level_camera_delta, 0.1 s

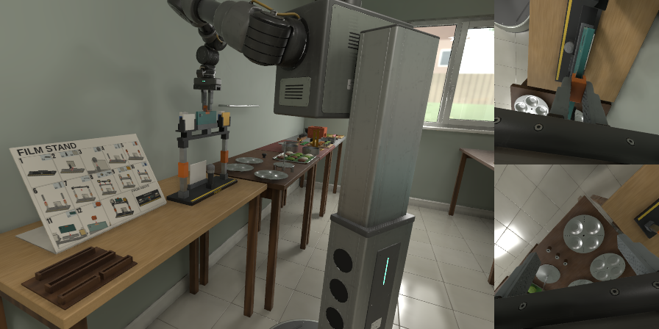R 222 47 1392, 0 100 0, -85 0 -53, 110. L -171 41 1210, 0 100 0, -90 0 44, 17. Camera 417, 1 23 97, 100 -4 0

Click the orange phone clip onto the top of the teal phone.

R500500500 L500506500500500500483
